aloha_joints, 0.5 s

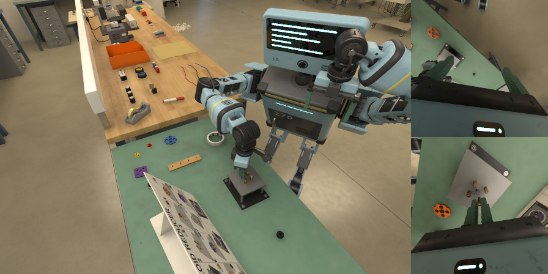R joints 138 17 -98 83 -74 89 -40, 549 -56 103, 1 0 -100, 97 25 1, 9. L joints 165 31 -81 95 133 -114 77, 378 137 363, 0 1 -100, 0 100 1, 110. Torso joints 338. Base. Camera 1067 167 809, -59 -45 -68, -57 82 -5
[2.874, 0.533, -1.415, 1.651, 2.317, -1.997, 1.337, 1.00, 2.414, 0.301, -1.710, 1.452, -1.296, 1.549, -0.695, 0.08, 0.338, 0.000, 0.000, 0.000]

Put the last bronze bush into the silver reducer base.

[2.874, 0.533, -1.415, 1.651, 2.317, -1.997, 1.337, 1.00, 2.396, 0.304, -1.718, 1.462, -1.312, 1.531, -0.691, 0.00, 0.338, 0.000, 0.000, 0.000]
